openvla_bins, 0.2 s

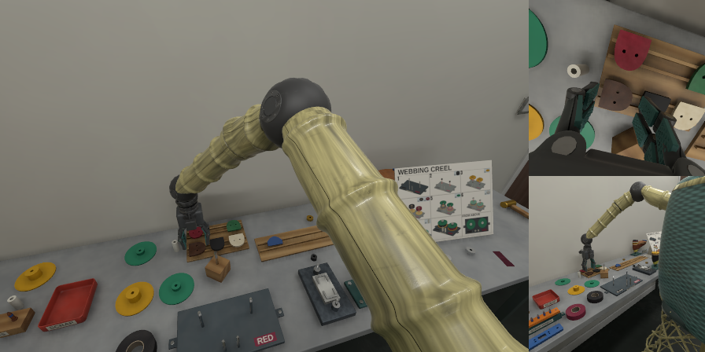R -249 230 877, -1 84 54, 96 -14 23, 67. Base. Camera 737, 0 -84 -54

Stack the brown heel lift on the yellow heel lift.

128 139 134 128 127 128 153 128 128 128
